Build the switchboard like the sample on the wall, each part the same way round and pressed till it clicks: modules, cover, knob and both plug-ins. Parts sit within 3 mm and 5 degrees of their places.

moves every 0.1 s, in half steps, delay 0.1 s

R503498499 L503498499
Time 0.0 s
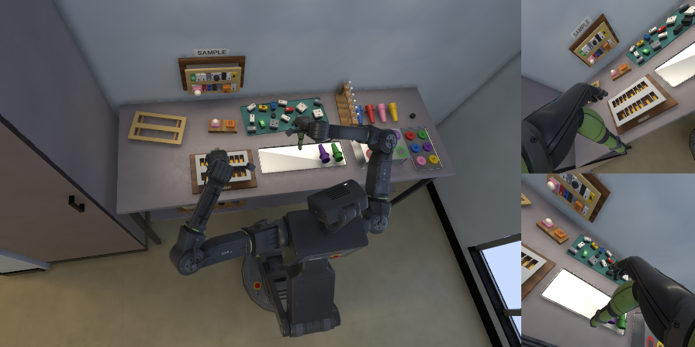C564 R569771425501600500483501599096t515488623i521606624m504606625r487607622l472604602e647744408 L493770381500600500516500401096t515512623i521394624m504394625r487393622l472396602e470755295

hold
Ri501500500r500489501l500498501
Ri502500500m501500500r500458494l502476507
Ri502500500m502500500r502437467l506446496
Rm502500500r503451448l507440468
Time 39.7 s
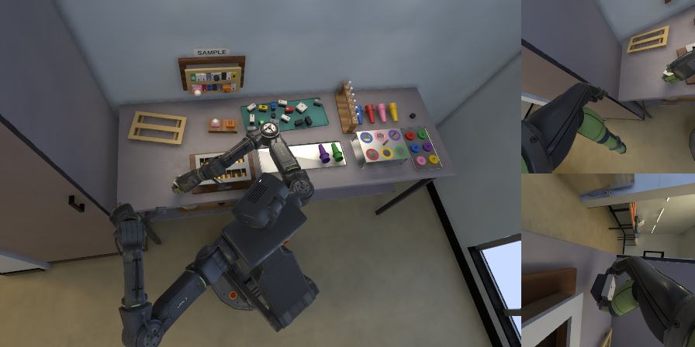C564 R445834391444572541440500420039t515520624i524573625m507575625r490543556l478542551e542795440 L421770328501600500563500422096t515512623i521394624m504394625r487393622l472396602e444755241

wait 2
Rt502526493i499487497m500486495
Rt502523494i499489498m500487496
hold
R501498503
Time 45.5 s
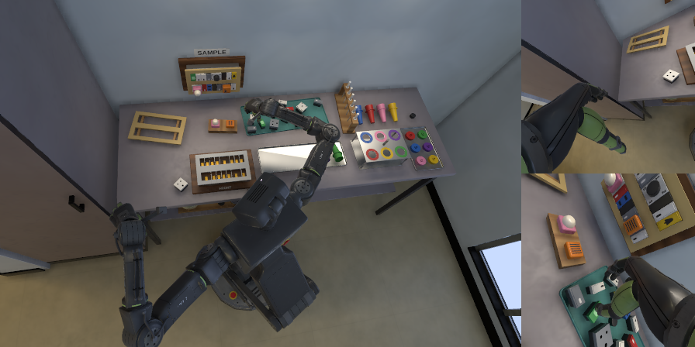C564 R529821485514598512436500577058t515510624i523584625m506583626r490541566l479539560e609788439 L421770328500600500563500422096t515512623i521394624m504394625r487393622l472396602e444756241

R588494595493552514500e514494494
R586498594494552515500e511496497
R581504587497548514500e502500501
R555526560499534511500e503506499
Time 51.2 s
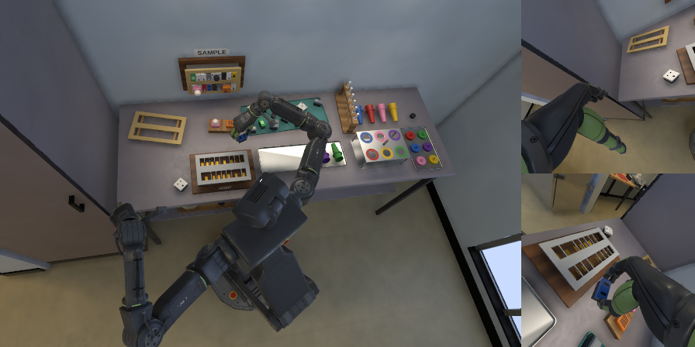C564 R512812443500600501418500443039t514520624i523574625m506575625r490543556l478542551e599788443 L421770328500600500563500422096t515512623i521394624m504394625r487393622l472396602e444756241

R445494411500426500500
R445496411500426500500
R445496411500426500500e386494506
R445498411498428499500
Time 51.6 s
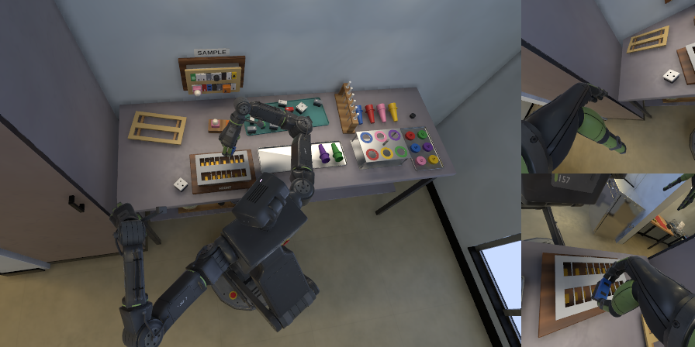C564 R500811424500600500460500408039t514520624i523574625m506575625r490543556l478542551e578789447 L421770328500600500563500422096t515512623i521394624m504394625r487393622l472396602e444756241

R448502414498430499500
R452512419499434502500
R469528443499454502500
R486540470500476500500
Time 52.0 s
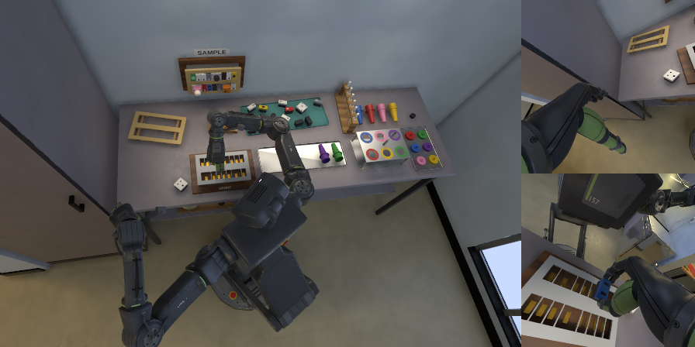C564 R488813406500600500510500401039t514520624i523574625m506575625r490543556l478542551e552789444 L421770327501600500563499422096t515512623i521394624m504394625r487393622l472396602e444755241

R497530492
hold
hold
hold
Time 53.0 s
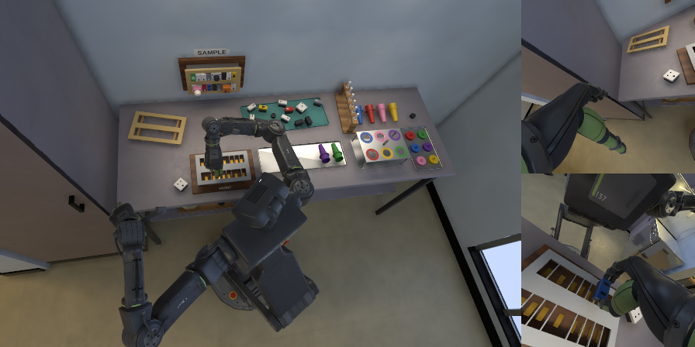C564 R487818404500600500516500401039t514520624i523574625m506575625r490543556l478542551e547792443 L421770328501600500563500422096t515512623i521394624m504394625r487393622l472396602e444755241

R504498502
R505498503
hold
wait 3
R503500499502502496500
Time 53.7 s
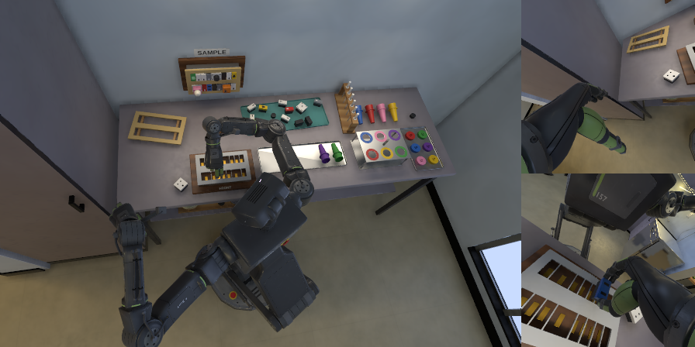C564 R487818404500600500516500401039t514520624i523574625m506575625r490543556l478542551e548792443 L421770328501600500563500422096t515512623i521394624m504394625r487393622l472396602e444755241

R501502498
R501506498e502492501
R503508499e502498501
R504510500
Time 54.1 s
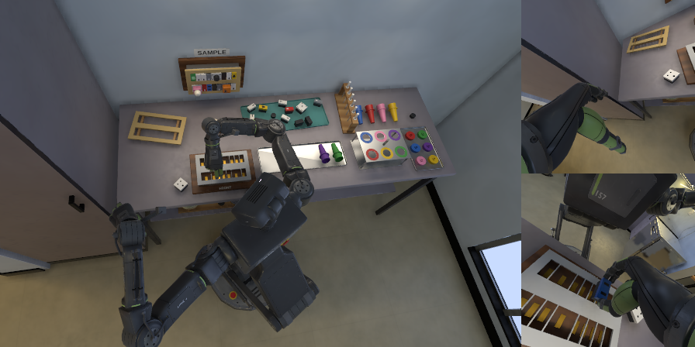C564 R487819404502600501515500401039t514520624i523574625m506575625r490543556l478542551e548792443 L421770328501600500563500422096t515512623i521394624m504394625r487393622l472396602e444755241

R504510500
R502510501
R502510501
R502510501
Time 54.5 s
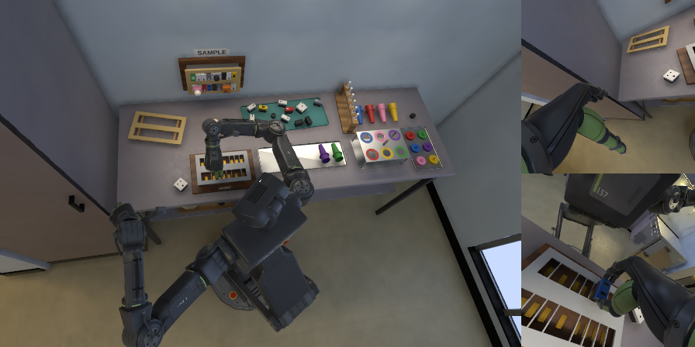C564 R487822404502600500515500401039t514520624i523574625m506575625r490543556l478542551e548793443 L421770328501600500563500422096t515512623i521394624m504394625r487393622l472396602e444755241

R502510501
R503510499
R503510499
R502508501
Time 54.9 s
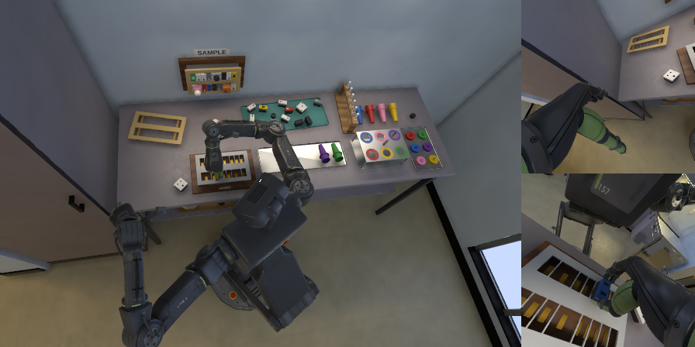C564 R487824404502600500515500401039t514520624i523574625m506575625r490543556l478542551e548794443 L421770328501600500563500422096t515512623i521394624m504394625r487393622l472396602e444755241

R502508501
R502510501
R503512499
R504514500
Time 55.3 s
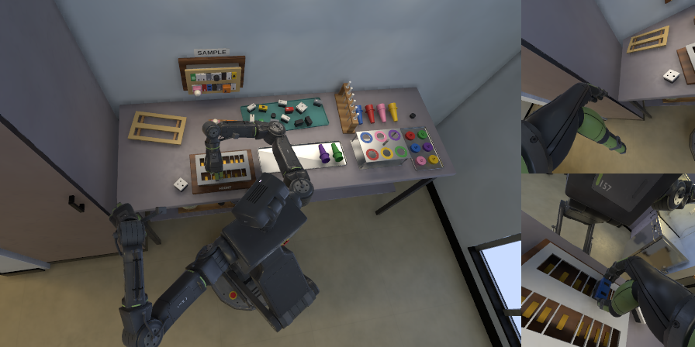C564 R487826404502600500515500401039t514520624i523574625m506575625r490543556l478542551e548796443 L421770328501600500563500422096t515512623i521394624m504394625r487393622l472396602e444755241

R504516502
R502516501t507546480m499476492
R502514501
R504518502
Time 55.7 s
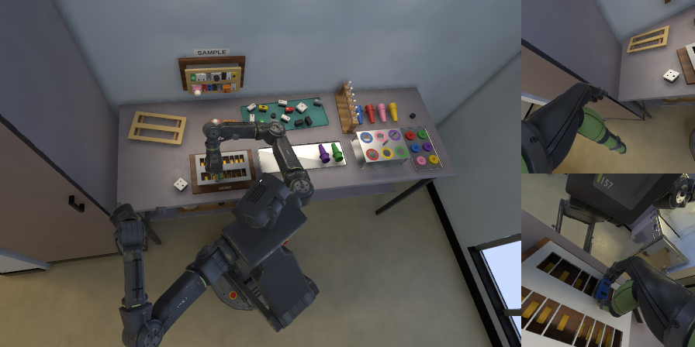C564 R487828404501600500515500401039t514520624i523574625m506575625r490543556l478542551e549797443 L421770327501600500563500422096t515512623i521394624m504394625r487393622l472396602e444756241

R504522502
R504524502
R504528502501500498500
R503532504
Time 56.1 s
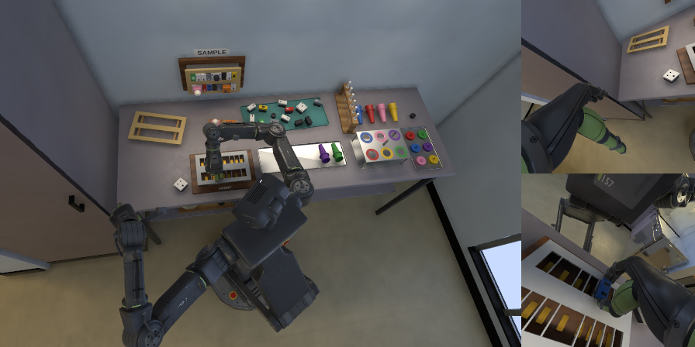C564 R487829404501600500515500401039t514520624i523574625m506574625r490543556l478542551e549797443 L421770327500600500563500422096t515512623i521394624m504394625r487393622l472396602e444755241

R503528504
R503530504
R503532504
R501500503500500500500
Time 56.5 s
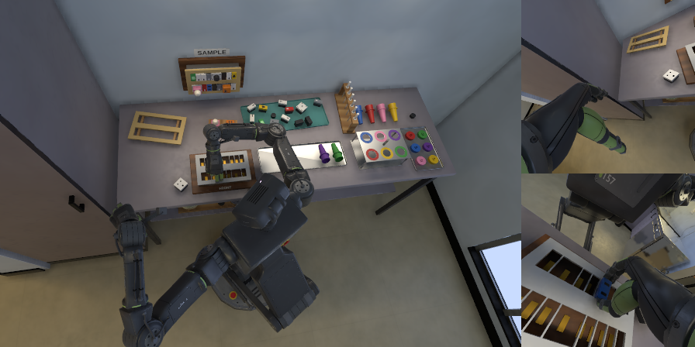C564 R487830403501600500515500401039t515519624i523573625m506574625r490543556l478542551e549798443 L421770327500600500563500422096t515512623i521394624m504394625r487393622l472396602e444755241

hold
hold
hold
hold
R502502501501500498500
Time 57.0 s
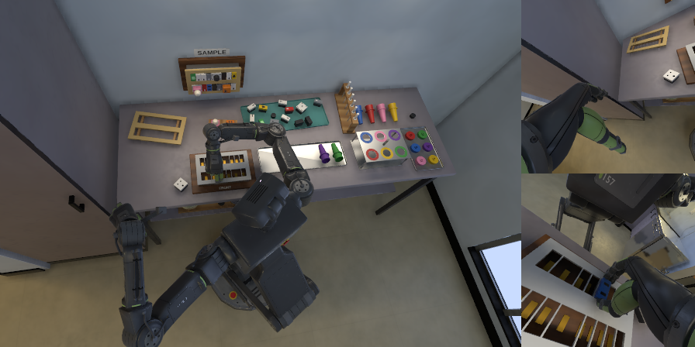C564 R487830404501600500515500401039t515519624i523573625m506574625r490543556l478542551e549798443 L421770327501600500563500422096t515512623i521394624m504394625r487393622l472396602e444756241

R502498501500500500500
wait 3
Rt504542484i498477493m500479492
R502500501t501521495i499489498m500490497
R504502502501500498500t500499500i500501500m500501500
Rt500498500i500503500m499502500
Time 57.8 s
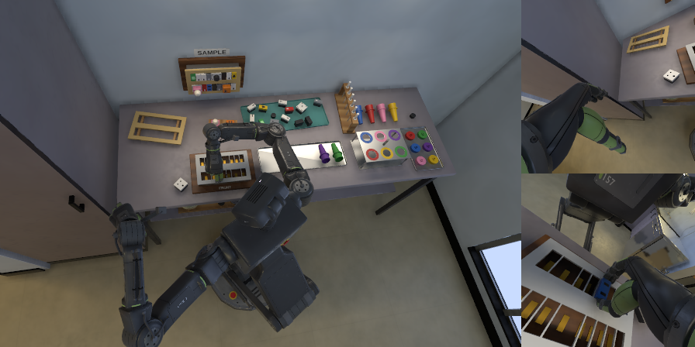C564 R487830404501600500515500401040t515519624i523574625m506574625r490543556l478542551e549798443 L421770328501600500563500422096t515512623i521394624m504394625r487393622l472396602e444755241

Rt500496500i500504500m500504500
Rt500490499i500510500m500510500r500499502l500499501
Rt500492500i500508500r500498506l501498505
R503500499t500497500i500504500m501508500r500499504l500499504
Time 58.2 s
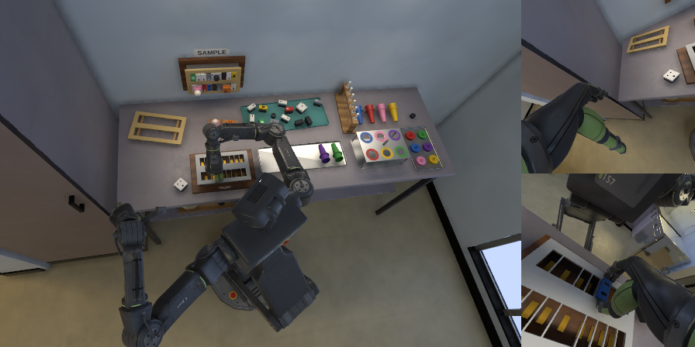C564 R487830404501600501515500401051t515513624i523579625m505579625r490543556l478542551e549798443 L421770328501600500563500422096t515512623i521394624m504394625r487393622l472396602e444755241

Rt500502500i500499500r500497504l501498504
Ri500498500r500498504l501498503
R503498499i500498500l501499503
R503480499
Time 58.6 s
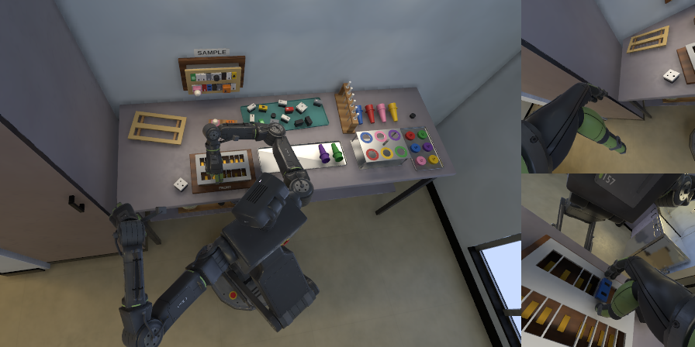C564 R487830404501600500515500401059t515511624i523583625m506586625r490540562l479539556e549798443 L421770328501600500563500422096t515512623i521394624m504394625r487393622l472396602e444755241

R504452502500502500500m500501501r500500502l500500501
R523442525500518500500m500496500l500500501
R555452555500540500500
R578472581500554500500m500496500r500501501l500501501e625488524
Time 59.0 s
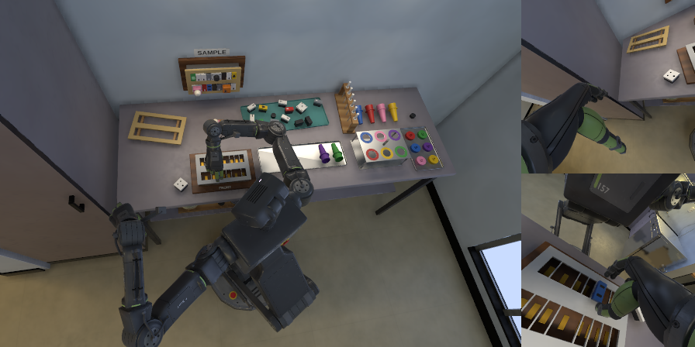C564 R489822406502600501510500400058t515511624i523582625m506586625r490540565l479538559e551795444 L420770327501600500563500422096t515512623i521394624m504394625r487393622l472396602e444755241

R588488591502562501500e644494514
R589496593502566501500e644496500
R589498593500566500500e640494487
R588498591500564500500e633494474
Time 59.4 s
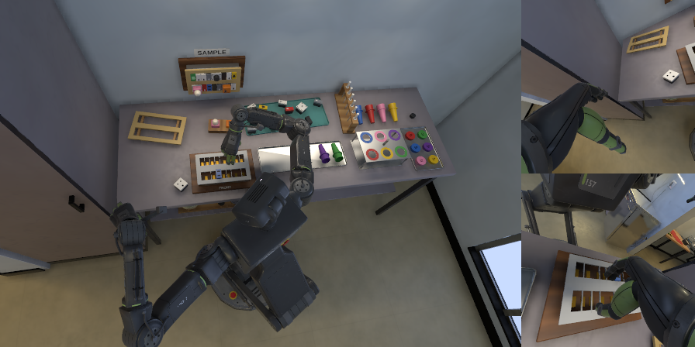C564 R507819424502600501465501406056t515511624i523582625m506582625r490540566l478539560e580793447 L421770328500600500563500422096t515512623i521394624m504394625r487393622l472396602e444756241

R588496591502564501500e619494465
R589498593502564501500e606490460
R589500593500566500500e598486454
R589500593500566500500
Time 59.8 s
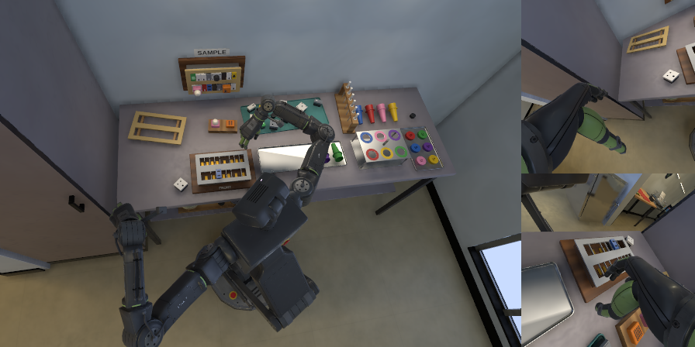C564 R525819444501600500426501433056t515511624i523582625m506582625r490540566l478539560e607792440 L421770328500600500563500422096t515512623i521394624m504394625r487393622l472396602e444756241

R587496593502564501500
R587498593503564499500
R586498590501564498500
R587498593500566500500
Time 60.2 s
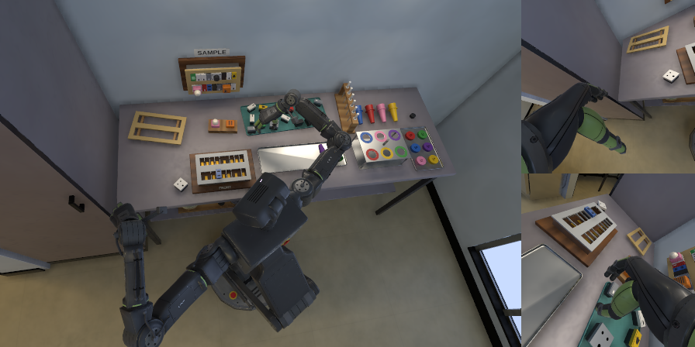C564 R544819464501600500403501477056t515511624i523582625m506582625r490540566l478539560e623789430 L421770328500600500563500422096t515512623i521394624m504394625r487393622l472396602e444756241

R585500592502564501500
R585504592503564499500
R581508587503562499500
R563524566503546499500
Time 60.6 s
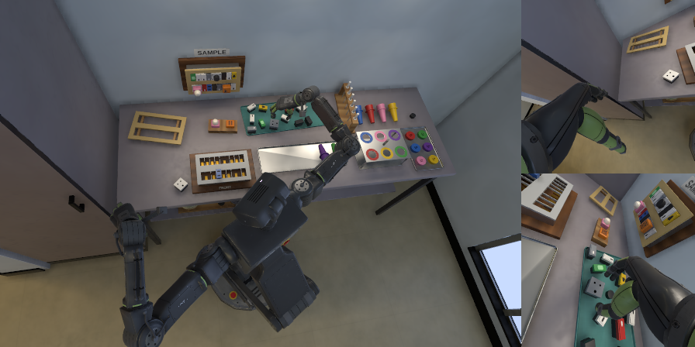C564 R561819482501600500402501519056t515511624i523582625m506582625r490540566l478539560e630788424 L421770328500600500563500422096t515512623i521394624m504394625r487393622l472396602e444756241

R533542537501526498500
R511536514501510498500
R501516503
hold
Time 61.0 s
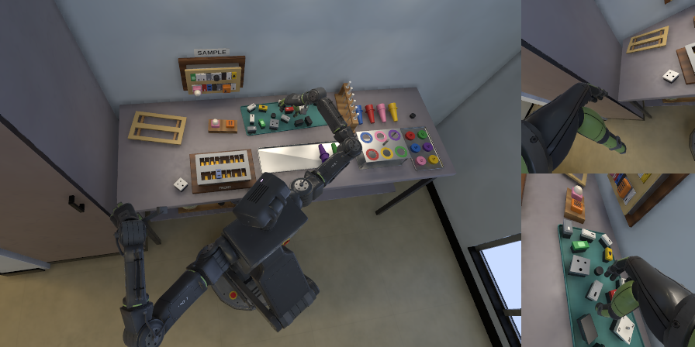C564 R573826494501600500412501548056t515511624i523582625m506582625r490540566l478539560e632788422 L421770328500600500563500422096t515512623i521394624m504394625r487393622l472396602e444756241

R496498498500500500500
hold
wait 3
R496500500
R494500499
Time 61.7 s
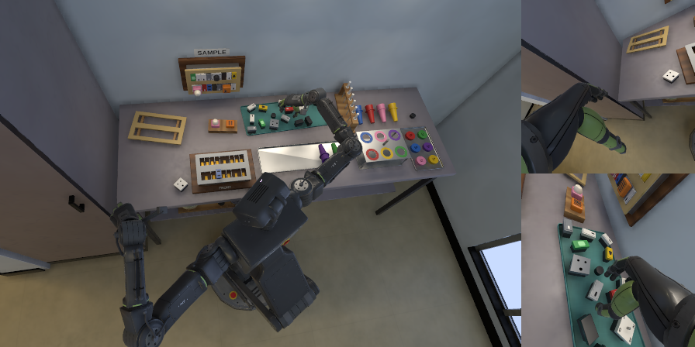C564 R573826494501600500412501548056t515511624i523582625m506582625r490540566l478539560e632787422 L421770328500600500563500422096t515512623i521394624m504394625r487393622l472396602e444756241

hold
hold
hold
R496516503
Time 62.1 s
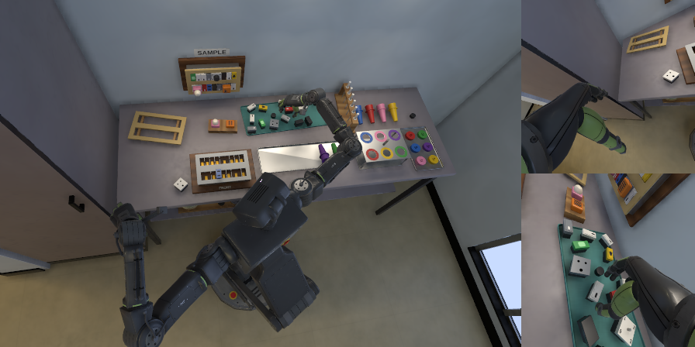C564 R572826494501600500412501548056t515511624i523582625m506582625r490540566l478539560e632788422 L421770328500600500563500422096t515512623i521394624m504394625r487393622l472396602e444756241

R494534503500498500500
R495538502
R497530501
R498522499
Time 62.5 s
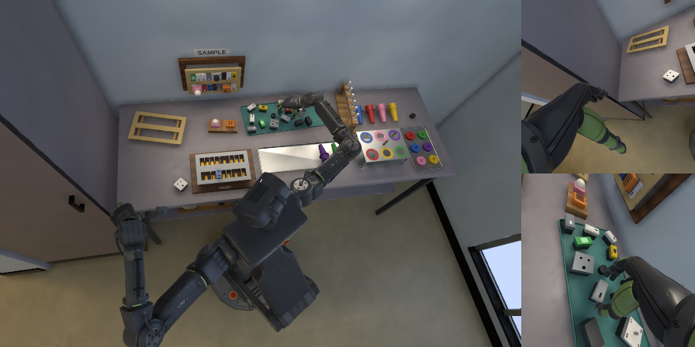C564 R571833495501600500412501547056t515511624i523582625m506582625r490540566l478539560e631788422 L421770328500600500563500422096t515512623i521394624m504394625r487393622l472396602e444756241

R498512499
R500504500
hold
hold
hold
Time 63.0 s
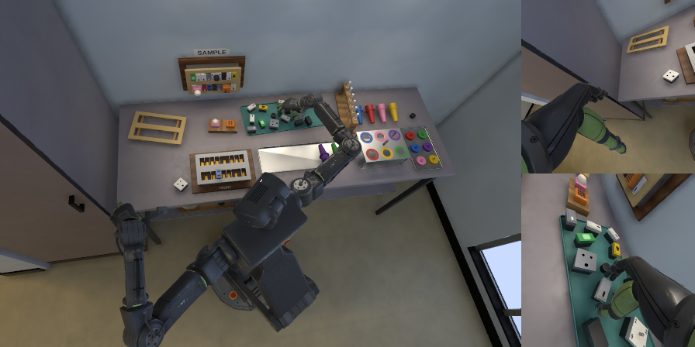C564 R571835495501600500412501547056t515511624i523582625m506582625r490540566l478539560e632788422 L421770328500600500563500422096t515512623i521394624m504394625r487393622l472396602e444756241

hold
Rt500512500i500488500m500488500
R500500500
Rt500511501i500488500m500488500
Rt501507499i500497499m500497498
R500500500t503526493i499489497m499489495r500500497l501500498
